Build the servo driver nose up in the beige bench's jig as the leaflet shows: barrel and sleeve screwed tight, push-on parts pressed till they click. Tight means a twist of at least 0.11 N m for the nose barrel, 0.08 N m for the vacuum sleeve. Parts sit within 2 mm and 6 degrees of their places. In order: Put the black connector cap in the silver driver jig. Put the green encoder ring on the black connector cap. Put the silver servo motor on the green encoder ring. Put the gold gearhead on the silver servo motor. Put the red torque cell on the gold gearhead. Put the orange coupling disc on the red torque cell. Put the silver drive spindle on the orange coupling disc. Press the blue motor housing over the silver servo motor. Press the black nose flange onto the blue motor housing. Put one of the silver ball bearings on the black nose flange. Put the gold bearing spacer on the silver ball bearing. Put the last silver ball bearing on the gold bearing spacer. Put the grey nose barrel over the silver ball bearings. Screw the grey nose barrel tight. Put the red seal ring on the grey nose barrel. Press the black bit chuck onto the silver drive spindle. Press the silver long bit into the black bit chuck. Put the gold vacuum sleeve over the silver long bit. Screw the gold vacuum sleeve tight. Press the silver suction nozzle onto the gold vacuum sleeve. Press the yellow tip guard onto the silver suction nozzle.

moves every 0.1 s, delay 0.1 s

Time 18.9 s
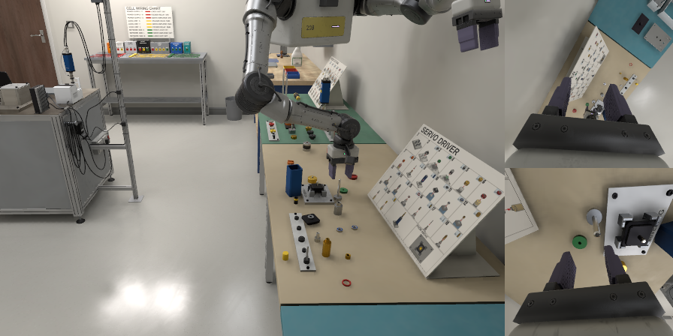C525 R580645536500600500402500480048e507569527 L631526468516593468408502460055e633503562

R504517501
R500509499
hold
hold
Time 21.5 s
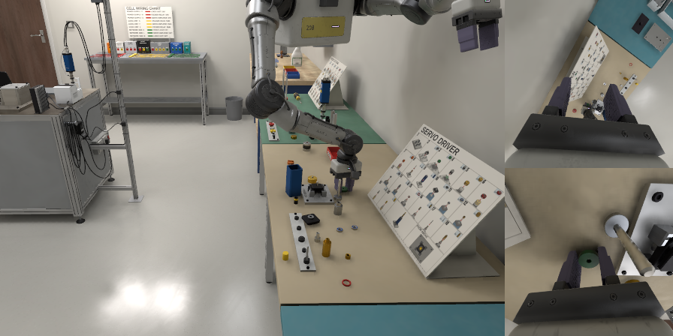C525 R582654537500600500403500476030e508572530 L631526468516593468408502460055e633503562

R483476495500488500500
R477478493500484500500
R474481493501483500500
R472484493501483501500
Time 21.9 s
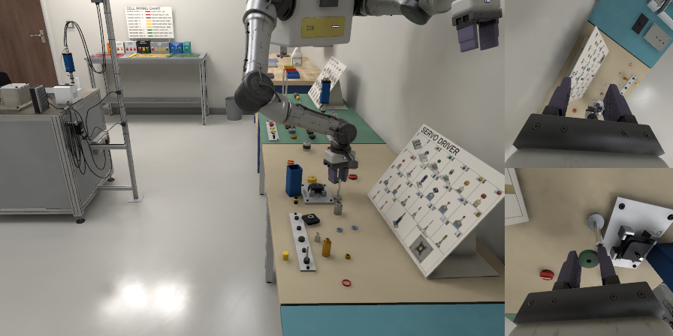C525 R572644534501600500410500456030e499564523 L631526468516593468408502460055e633503562

R471487492500483501500
R471493492500483500500
R474498493500484500500
R481502494500489500500e487489496
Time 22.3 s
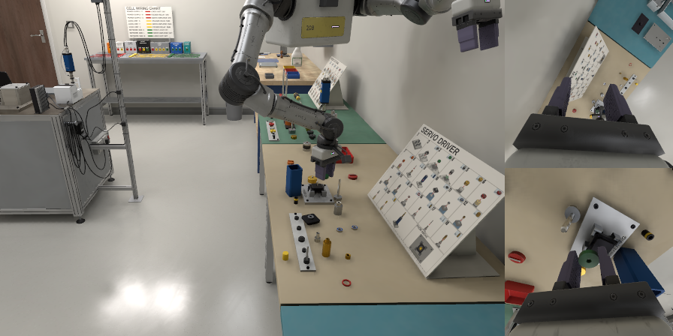C525 R560641531500600500424500435030e488557520 L631526468516593468408502460055e633503562

R489505497
R495505498
hold
hold
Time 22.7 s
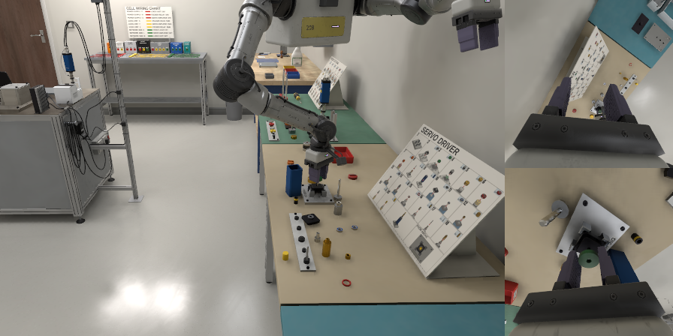C525 R557642530500600500427500432030e486556520 L631526468516593468408502460055e633503562

hold
R500503501
R500507501
R500510500
R500512500
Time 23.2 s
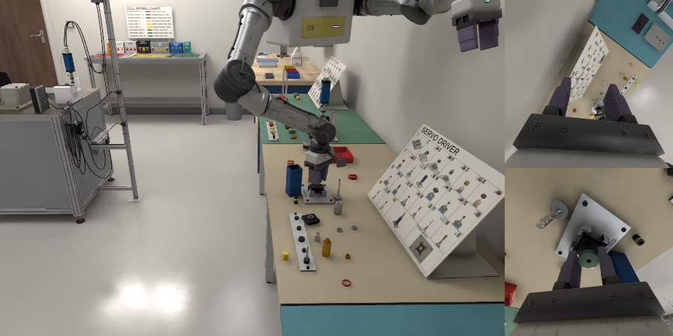C525 R557645530500600500427500432030e487557520 L631526468516593468408502460055e633503562

R500510500
R500506500
hold
R500501500
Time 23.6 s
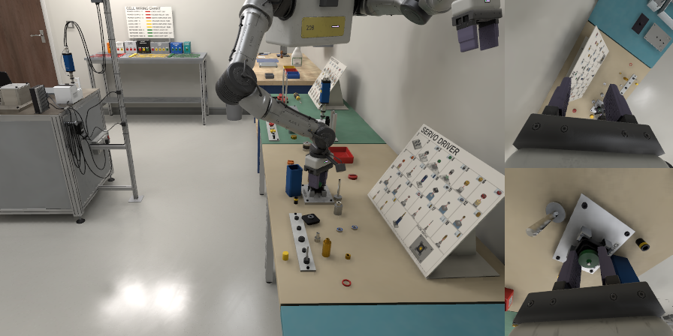C525 R557648530500600500427500432030e488559521 L631526468516593468408502460055e633503562

hold
R500500500
R500500500500500500513
hold
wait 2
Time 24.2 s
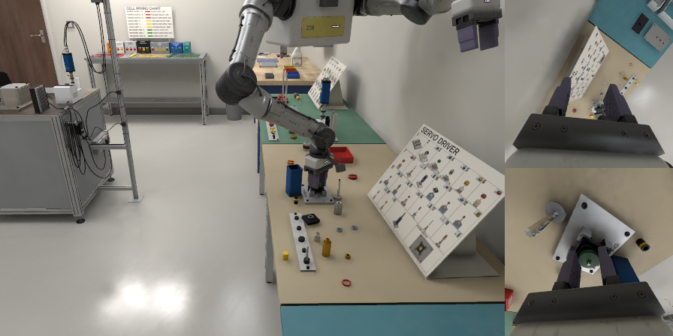C525 R557648530500600500427500432040e488559521 L631526468516593468408502460055e633503562

hold
hold
R500490501
R500480505500500500505
